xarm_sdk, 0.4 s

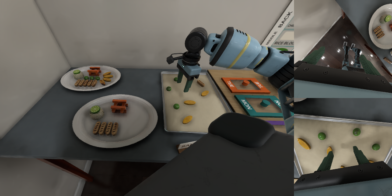R 461 -422 77, 0 1 -100, 96 -29 0, 63. L 374 256 310, -1 0 -100, 0 -100 0, 110. Base. Head -32 45. Camera 186 -43 425, 60 -37 -71, -53 -85 0
right.set_servo_cartesian([460.9, -422.3, 76.5, 179.9, -0.5, 72.9])
right.set_gripper_position(485)
left.set_servo_cartesian([373.6, 255.5, 310.4, 179.8, 0.3, 0.1])
left.set_gripper_position(850)
base.move(0.0, 0.0, 0.0)
head.move(-31.9, 45.4)

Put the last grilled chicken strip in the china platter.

right.set_servo_cartesian([463.6, -526.9, 74.4, 179.8, -0.3, 77.6])
left.set_servo_cartesian([373.6, 255.7, 310.2, 179.9, 0.4, 0.1])
head.move(-31.8, 45.4)
